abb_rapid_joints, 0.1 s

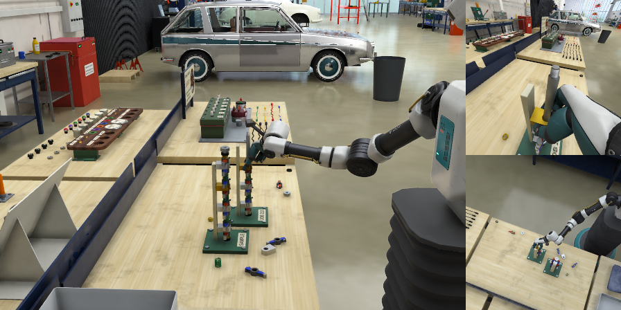R joints 30 37 60 0 -58 91, 554 -645 963, 53 0 -85, 0 -100 0, 18, tips 15 23 124, 15 66 126, 7 45 63, -10 43 55, -22 42 51. Torso joints 411. Base. Camera 475 1059 1587, 7 -94 -32, -100 -7 -1
MoveAbsJ [30.2,37.0,60.1,-0.2,-57.9,91.4], vmax, fine, tool0;
g_MoveTo 17.6;
Set_thumb [15.0,22.9,124.2];
Set_index [14.8,66.1,125.7];
Set_middle [6.7,44.7,63.1];
Set_ring [-10.2,42.6,55.5];
Set_little [-22.1,42.3,50.7];
Set_torso [411.3];
Set_base [0.0,0.0,0.0];

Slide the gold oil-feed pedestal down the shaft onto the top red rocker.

MoveAbsJ [30.1,37.0,60.3,-0.2,-58.1,91.5], vmax, fine, tool0;
g_MoveTo 23.2;
Set_thumb [16.0,17.9,124.2];
Set_index [15.8,71.1,125.7];
Set_middle [6.7,44.2,63.7];
Set_ring [-10.5,42.4,55.5];
Set_little [-21.4,41.8,51.2];
